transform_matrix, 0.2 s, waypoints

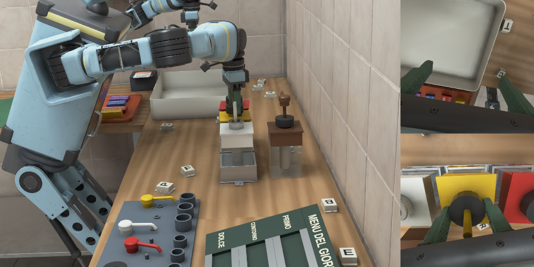R 519 -122 176, 0 0 -100, -19 98 0, 54. L 383 404 291, 0 0 -100, -2 -100 0, 110. Base. Camera 481 -1792 684, -4 94 -33, 100 2 -6
right matrix: -0.982 -0.191 0.000 0.519 -0.191 0.982 -0.002 -0.122 0.000 -0.002 -1.000 0.176; gripper: 0.054
left matrix: 1.000 -0.016 -0.004 0.383 -0.016 -1.000 -0.002 0.404 -0.004 0.002 -1.000 0.291; gripper: 0.110
base: 0.000 0.000 0.000

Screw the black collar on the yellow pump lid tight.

right matrix: -0.961 0.275 0.003 0.520 0.275 0.961 0.006 -0.121 -0.002 0.006 -1.000 0.176; gripper: 0.048
left matrix: 1.000 -0.016 -0.003 0.383 -0.016 -1.000 -0.003 0.404 -0.003 0.003 -1.000 0.291
